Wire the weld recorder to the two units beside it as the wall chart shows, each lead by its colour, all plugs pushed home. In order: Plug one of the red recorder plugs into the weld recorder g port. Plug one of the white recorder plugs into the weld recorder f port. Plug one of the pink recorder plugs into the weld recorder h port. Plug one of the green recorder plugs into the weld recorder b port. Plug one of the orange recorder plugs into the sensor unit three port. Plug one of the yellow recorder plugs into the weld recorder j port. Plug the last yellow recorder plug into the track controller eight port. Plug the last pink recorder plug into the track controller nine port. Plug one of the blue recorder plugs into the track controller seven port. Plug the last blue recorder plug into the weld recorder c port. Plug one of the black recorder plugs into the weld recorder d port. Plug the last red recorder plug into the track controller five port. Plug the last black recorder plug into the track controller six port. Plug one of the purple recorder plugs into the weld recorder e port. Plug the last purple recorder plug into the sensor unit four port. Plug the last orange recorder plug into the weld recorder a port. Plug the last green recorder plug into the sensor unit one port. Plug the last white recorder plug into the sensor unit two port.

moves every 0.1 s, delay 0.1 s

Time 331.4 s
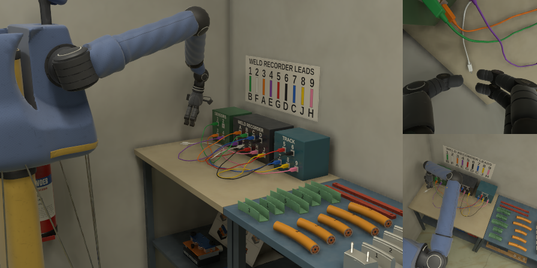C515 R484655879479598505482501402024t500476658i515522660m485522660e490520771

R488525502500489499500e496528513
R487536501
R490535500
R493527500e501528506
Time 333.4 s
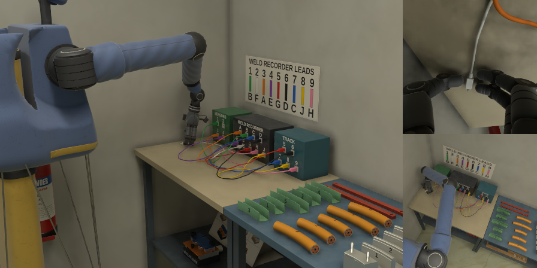C515 R478681881479598499514502401024t500476658i515522659m485522660e486546781

Rt500505500i500497501m500496500
Rt500506500i500496501m500495500
Ri500496501m500495500
Rt500504500i500496501m500495500
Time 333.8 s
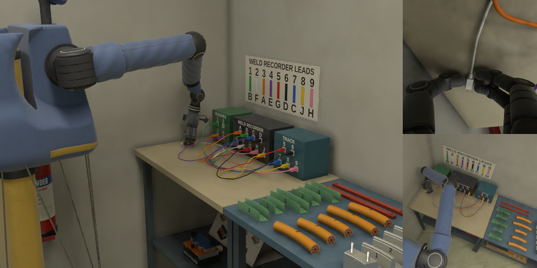C515 R478681881479598499514502401016t500480659i515519659m485519660e486545782

Ri500496501m500495500
Rt500503500i500496501m500495500
Rt500498500i500496501m500500499
Rt500499500i500501501m500499500
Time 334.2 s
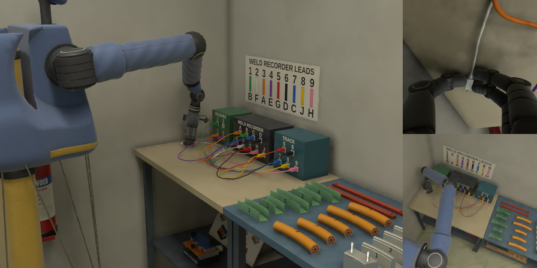C515 R478681881479598499514502401009t500483659i515514659m485514661e486545781

Rt500506496i500496498m500494497
Rt500513493i500492496m500489495
Rt500517490i500488493m500486492
Ri500488494
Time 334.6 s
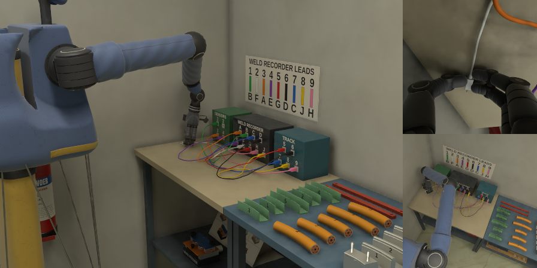C515 R478681881479598499514502401007t500484658i515512659m485513660e486545782

Rt500515491m500487493
Rt500512494i500492497m500489495
hold
Rt500513493i500491496m500488495
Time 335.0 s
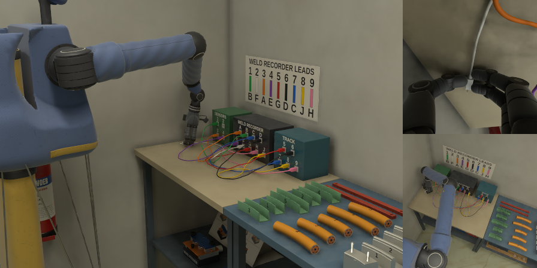C515 R478681881479598499514502401006t500484658i515512659m485513660e486545781

Rt500515491i500490494m500486493
R499498500t500517490i500488494m500484492
R499488500i500488493
R499477499t500516490i500489494m500485492
R500470498500505500500t500513493i500491496m500487494
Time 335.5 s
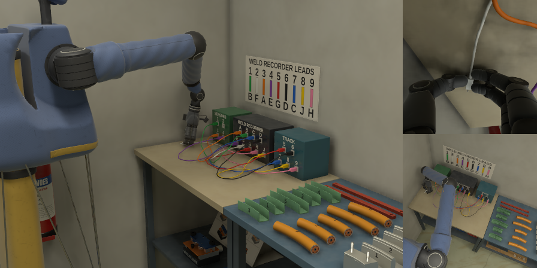C515 R478680881479598498514501401005t500485659i515511659m485514661e486544781

R501471497500512500500
R503476497500520500500
R504481497499525500500t500513492
R504484496499528501500t500515491i500489495m500486493
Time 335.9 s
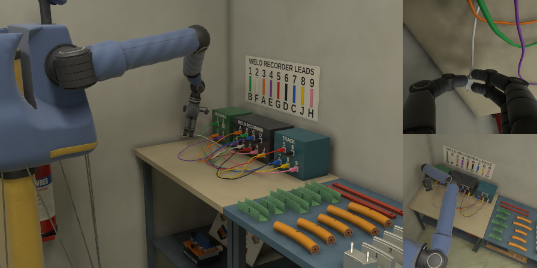C515 R479669880479598502498502400005t500485659i515511660m485513661e491538775

R504483496499528501500t500516489i500488493m500485491
R504483496499528500500t500518488i500487492m500483490
R503482497499528500500
R503483496499528501500
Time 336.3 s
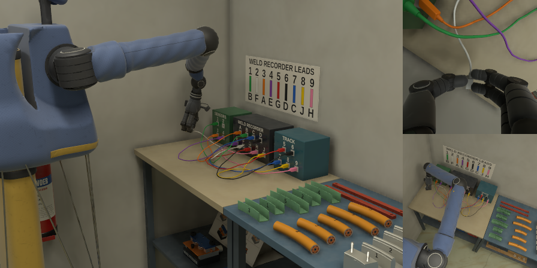C515 R481662879481598510459501409005t500484659i515511660m485513661e499540766

R504484496499528501500
R505486495499528501500
R504487496499528501500
R505488495499528501500
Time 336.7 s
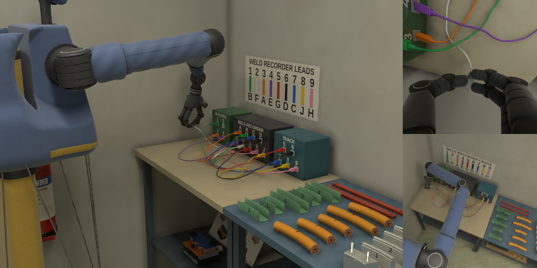C515 R483656877486598516426500433005t500485659i515511660m485513661e505541758

R505488495499528501500
R506490494499528500500e505503492
R507492494499528500500e505504492
R508492494500528501500e505505492
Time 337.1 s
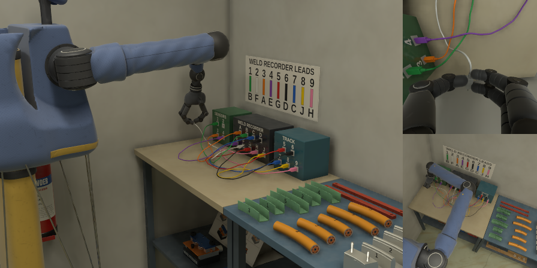C515 R486652875492598520405499468005t500485659i515511660m485513661e509543752

R509493493500528501500
R509496492499528500500
R510497492499528500500
R511499492500528500500
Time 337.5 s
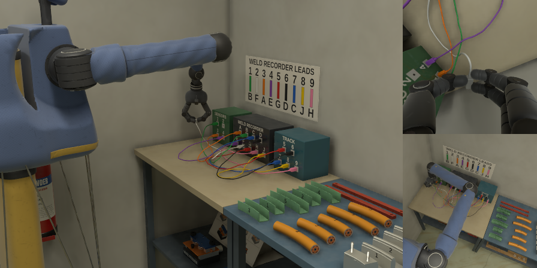C515 R491649872500598522400498509005t500485659i515511660m485513661e511545748

R512500492500528501500
R512501491500528501500
R512502492500528500500e500502500
R511502494500528500500e497492505
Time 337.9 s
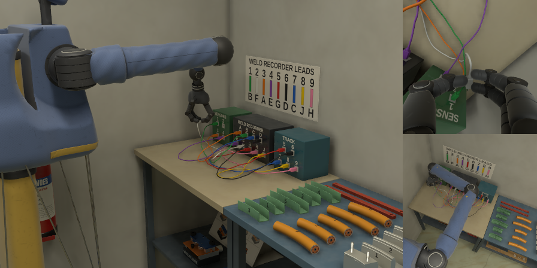C515 R497649868507598521412496548005t500485659i515511660m485513661e513548746

R510502495500528500500e495488508
R510502497500525500500e495491508
R512504498500521500500e494491510
R519506502500513500500e495493508
